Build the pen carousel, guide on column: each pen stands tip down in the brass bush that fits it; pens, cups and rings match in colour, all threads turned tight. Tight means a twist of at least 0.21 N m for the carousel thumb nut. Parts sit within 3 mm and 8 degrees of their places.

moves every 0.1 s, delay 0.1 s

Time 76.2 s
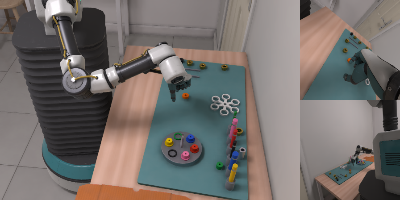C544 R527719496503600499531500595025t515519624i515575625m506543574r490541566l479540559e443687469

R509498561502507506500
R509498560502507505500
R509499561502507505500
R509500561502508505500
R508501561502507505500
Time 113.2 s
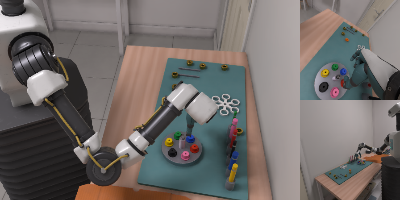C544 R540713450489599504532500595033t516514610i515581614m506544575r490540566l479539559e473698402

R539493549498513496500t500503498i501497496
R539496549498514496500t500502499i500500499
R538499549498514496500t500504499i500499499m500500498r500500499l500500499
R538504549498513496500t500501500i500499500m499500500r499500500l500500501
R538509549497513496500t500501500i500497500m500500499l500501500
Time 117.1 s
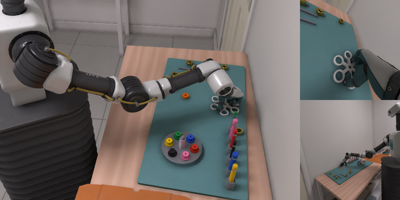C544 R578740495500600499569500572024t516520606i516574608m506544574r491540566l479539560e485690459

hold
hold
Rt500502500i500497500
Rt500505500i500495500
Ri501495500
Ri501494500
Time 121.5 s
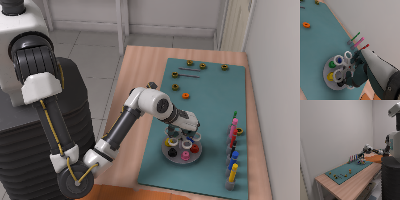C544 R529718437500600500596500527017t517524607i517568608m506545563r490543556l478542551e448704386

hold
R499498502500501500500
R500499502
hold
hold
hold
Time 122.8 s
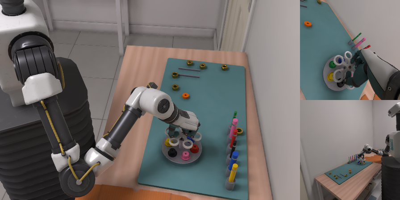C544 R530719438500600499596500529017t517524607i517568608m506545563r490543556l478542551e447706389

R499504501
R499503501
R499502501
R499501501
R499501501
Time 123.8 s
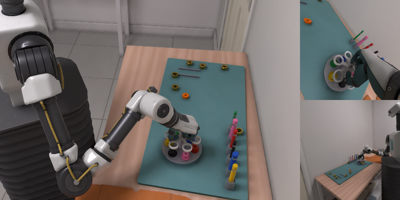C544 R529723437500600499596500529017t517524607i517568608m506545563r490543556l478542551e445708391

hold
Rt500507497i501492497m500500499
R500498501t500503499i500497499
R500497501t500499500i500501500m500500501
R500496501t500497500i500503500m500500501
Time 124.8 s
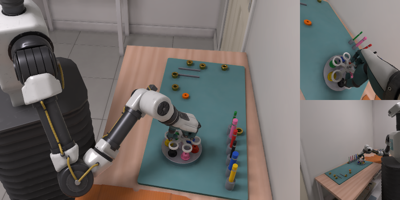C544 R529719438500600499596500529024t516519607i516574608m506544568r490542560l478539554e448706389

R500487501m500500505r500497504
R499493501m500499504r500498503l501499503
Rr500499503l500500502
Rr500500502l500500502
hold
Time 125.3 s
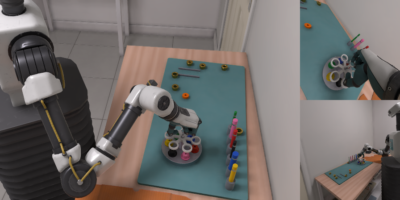C544 R529716438500600499596500529024t516520606i516574607m506543574r490540565l478539559e449704387

Rr500501501
Rt500500501i500501502m500500501r500501501
Rt501495508i500508511m499501512
Rt501485516i501519517m499510532
Rt499475515i505526513m499538546
Rt499475507m501559536
Ri503510499m501550516
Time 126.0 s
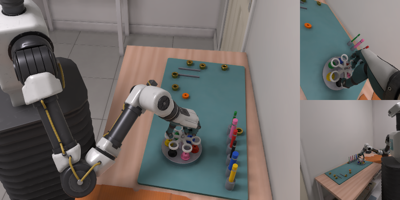C544 R529716438500600499596500529080t516495624i520602625m505579624r490540566l478539559e449704387

Rt499493499i503504499m501525501
Rm501509499
Rt499499500
R500498502t500506501i501496501m500495500
R501496509500497500500t500516501i501488501m500488500
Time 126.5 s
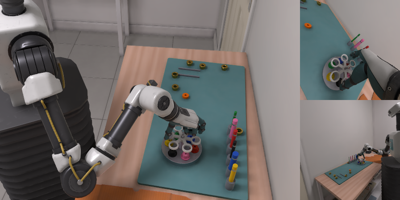C544 R529716438500600499596500529096t515490624i523605625m507604625r490540566l478539559e449704387

R502493519500493500500t500515501i500486501m500488500
R503491533500487500500t500512500i500488500m500488500
R504492545500483500500t500512500i500489500m500488500
R505495552500480500500t500512500i500489500m500488500
R505496554500479500500t500506500i500489500m500489500
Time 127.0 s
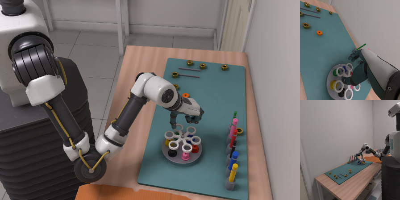C544 R531713453500600499587500549056t515512625i524584626m506584625r490540566l478539559e456715415

R505497553500479500500t500503500i500495500m500495500
R505497553500479499500t500499500i500500499m499500500
R505499552500479499500t500505500i500498500m500498500r500500499
R504500552500479500500t499500500i500499500m500499500r500500501
R504502552500479500500t500505499i500496500m500496499r500500499
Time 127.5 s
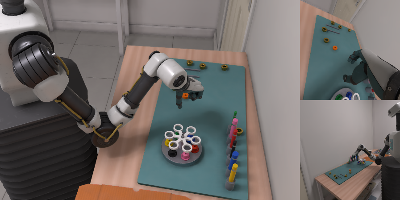C544 R535713481500600499562501578046t515516625i524577625m506577625r490540566l478539559e461714447

R505504552500479500500t500500499i500499500m500499500r500500501
R505510552500479500500t500499500
R504516551501480500500t500499500
R503524543501483500500
R502529532501488499500
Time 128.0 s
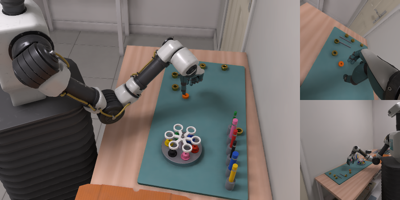C544 R538720503499600499536501593044t515517624i524576625m506576625r490540566l478539559e464707464

R501529518500493499500
R500522508500497499500
R499513503
R498505501
hold
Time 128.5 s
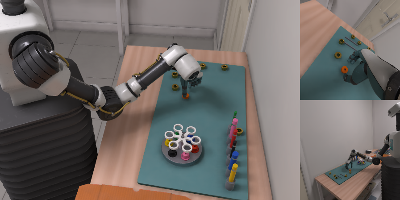C544 R538730507500600500530500595044t515517624i524576625m506576625r490540566l478539559e462707465

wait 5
R498498500
hold
hold
hold
R499505501t500505500i500495500m500495500
R499512501
R499515500i500495500m500495500
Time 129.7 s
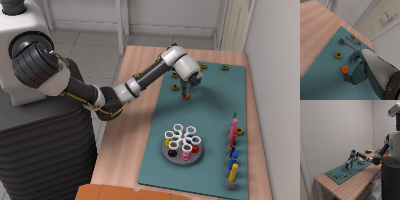C544 R538731507500600500530500595039t515520624i524574625m506574625r490540566l478539559e461708465

R500512500t500503500i500495500m500495500
R499507500t500503500i500495500m500495500
R499503500i500495500m500495500
R499500500t500503500i500495500m500495500
Rt500503500i500495500m500495500
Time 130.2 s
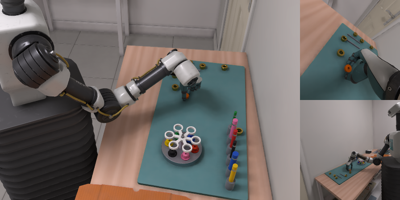C544 R538736507500600500530500595026t515524624i524566625m506566625r490540566l478539559e461709464

Rt500503500i500495500m500495500
Rt499500500i500499500m500499500
Rt500506499i500498499m500498499r500500499
Rt501512497i499496498m500496497r500500497l501500498
Rt502515496i499494498m500494497
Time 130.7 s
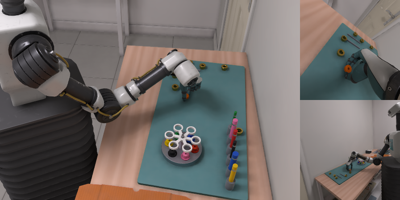C544 R538736507500600500530500595022t515525624i524562625m506563625r490540566l478539559e461709464

Rr500500497l501501497
Ri499493498m500493498r500500497
R498492500t501513497r500500497l501500498
R498481500r500500497l500500498
R498466495500498500500r500500497l500500498
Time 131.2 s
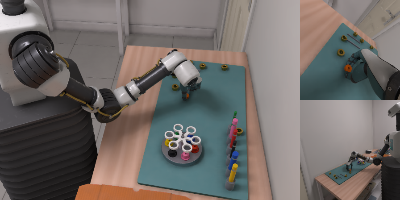C544 R538735507500600500530500595020t515527624i524562625m507562625r490540561l479540555e461709465

R498454488500497500500
R497451476500495500500r500501497l500501498
R495456464500492500500
R494465453500490500500
R493475446500488500500t502513497r500501499l500501499
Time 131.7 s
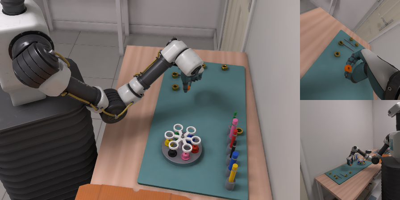C544 R537715497501600500522500598020t515527624i524562625m507562625r490541557l479541552e469707455

R492485443500487501500
R491491442500487501500
R491495441500487501500r499501499
R492498441500487501500
R492500441500487501500
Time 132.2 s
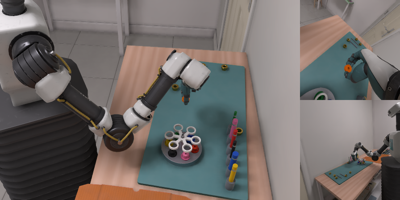C544 R533710466501600500499500600020t516527624i524562625m507562625r490542556l478542551e474704418

R492500441500487501500
R492501445500488500500
R493503451500489500500
R495505464501491500500
R497507477
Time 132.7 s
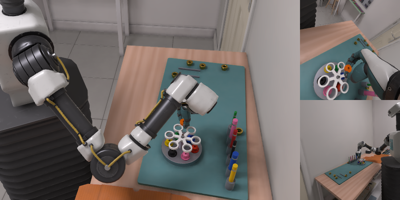C544 R530711443501600500481500598020t516527624i524562625m507562625r490542556l478542551e470690387

R498507488500497501500
hold
hold
hold
R499499501
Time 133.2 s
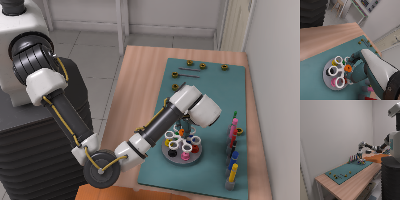C544 R529714438500600500477500597020t516527624i524562625m507562625r490542556l478542551e469689385

hold
R499499502
R499500502
R499501502
R499502501
R499502500
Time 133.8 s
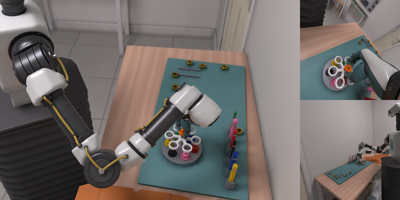C544 R529714438499600500477500597020t516527624i524562625m507562625r490542556l478542551e469690386

R499501500
R499501500
R499502501
R499503501
R499502501
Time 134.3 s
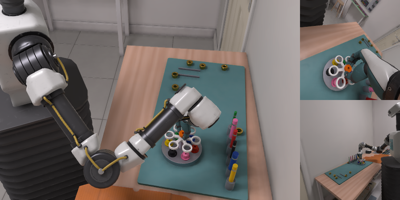C544 R529716438499600500478500597020t516527624i524562625m507562625r490542556l478542551e468690386

hold
hold
R499500500500518499500
R500500500500537500500
R499499500500548500500
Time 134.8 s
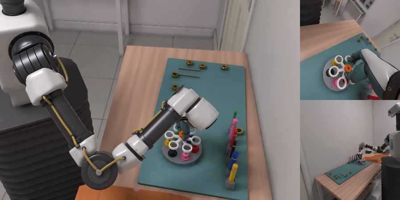C544 R529717438500600500499500600020t516527624i524562625m507562625r490542556l478542551e464687379

R500499500500548500500
R500500501500546499500
R500499501500546499500
R500499502501544499500
R500499502501543500500
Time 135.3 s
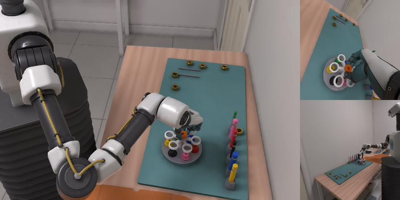C544 R530717438500600500573500569020t515527624i524562625m507562625r490542556l478542551e454678367

R500499501501537500500
R500499501500523500500
hold
hold
hold
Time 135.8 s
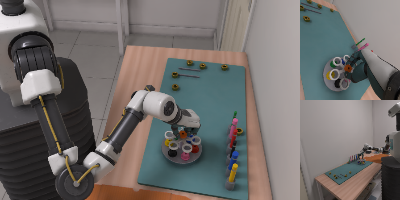C544 R530717438500600500588500547020t515527624i524562625m507562625r490542556l478542551e450693376

Rt501508498i499496499m500496498
R501498502t500501500i500499500m500499500
R505500504t500498500i500502500m500502500
R508501508t500497500i500503500m500503500
R502501514
R493501517
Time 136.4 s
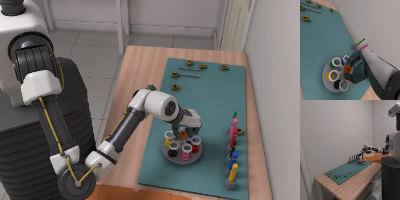C544 R531717439500600500588500547031t514518625i524564625m507565625r490542556l478542551e451700384

R487500515t502507499
R485499509t502507499
R487498498i500502500m500503500r500500503l501498502
R491499490t500502500i500503500r500499504l501498503
R498499483r501497504l500498506
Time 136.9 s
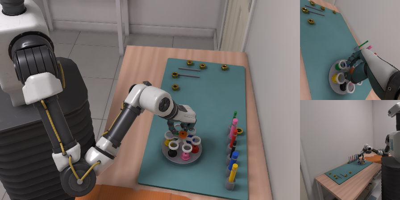C544 R526717443500600500588500547026t516525624i524566625m507567625r490542558l479540552e448701383

R503499481r500499505
R509499480t500500501m499496499r500500504
R513500482m498492498l501500502
R515499486i498495499m499492498r500500502
R515499492i498493499m500498500
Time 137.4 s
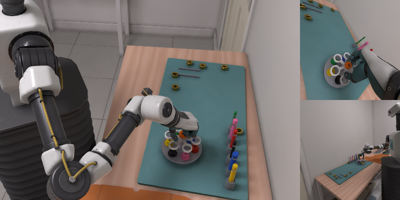C544 R529717434500600500588500547030t515525625i525573626m506568625r490541564l479539558e452673364

R512498503500501499500i499495499
R507499513i500499500m500501500
R501499521i500501500m500501500r500500501
R495499523499499500500l500500501
R490498523
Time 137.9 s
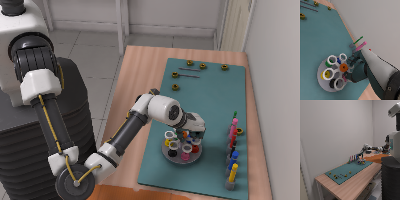C544 R533718437500600500589500546029t512524625i524568625m506568625r490540565l479539559e451697380

R485498522
R484498517t509508499
R485499509t507510498
R489499497500501500500t502503499
R492499489t499500500
